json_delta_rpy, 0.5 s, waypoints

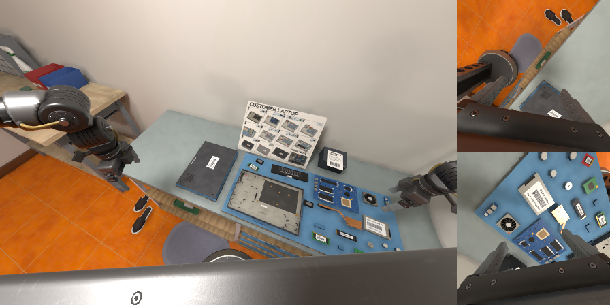R 329 -663 986, 7 13 -99, -63 78 6, 110. L 440 339 1090, 0 0 -100, 100 0 0, 110. Base. Camera 126 -14 1581, 62 -3 -78, -5 -100 -1

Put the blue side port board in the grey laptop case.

{"right": {"position": {"x": 27.4, "y": -7.6, "z": -12.5}, "rotation": {"roll": -4.4, "pitch": 1.6, "yaw": 17.2}}, "left": {"position": {"x": -0.1, "y": -0.8, "z": 0.3}}, "base": {"forward": -0.1, "left": 0.0, "turn_left": 0.0}}
